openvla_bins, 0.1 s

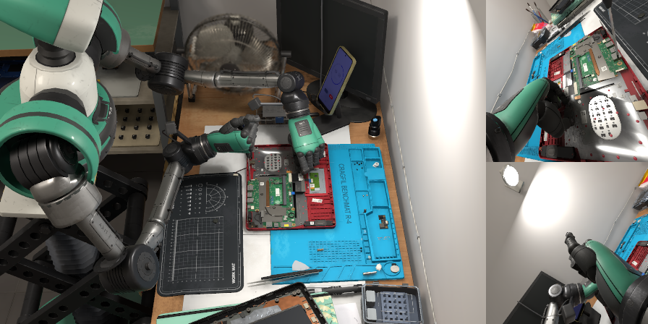R 35 -123 1631, 62 -75 24, 68 37 -63, 0, tips 54 100 77, 23 46 56, 5 44 53, -12 42 47, -29 41 44. L 145 18 1787, 7 74 67, -29 -63 72, 1, tips 18 -35 107, 18 -59 108, 6 -43 74, -10 -40 66, -22 -39 60. Base. Camera 1246, -6 -73 -68

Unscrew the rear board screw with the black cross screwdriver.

132 132 124 130 150 149 0 128 128 128 128 128 128 128 128 128 128 128 128 128 128 128 128 128 128 128 128 128 3 128 128 128 128 128 128 128 128 128 128 128 128 128 128 128 128 128 128
